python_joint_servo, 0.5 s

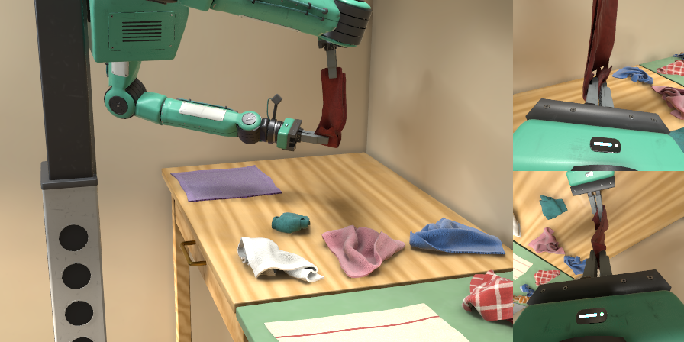R joints 74 2 -81 83 66 -99 -74, 573 98 502, 10 -7 -99, 47 88 -2, 6. L joints -5 21 -28 97 66 3 -59, 559 112 320, 88 -46 -10, -47 -87 -15, 4. Torso joints 886. Base. Camera -136 -1748 846, 25 92 -30, 97 -26 0
right.servo_j([1.292, 0.039, -1.419, 1.448, 1.156, -1.722, -1.295])
right.gripper.move(0.006)
left.servo_j([-0.095, 0.359, -0.497, 1.700, 1.153, 0.046, -1.035])
left.gripper.move(0.004)
torso.move(0.886)
base.move(0.000, 0.000, 0.000)

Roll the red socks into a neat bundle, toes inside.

right.servo_j([1.285, 0.034, -1.409, 1.427, 1.173, -1.716, -1.309])
right.gripper.move(0.005)
left.servo_j([-0.059, 0.413, -0.569, 1.700, 1.436, 0.106, -0.914])
left.gripper.move(0.002)
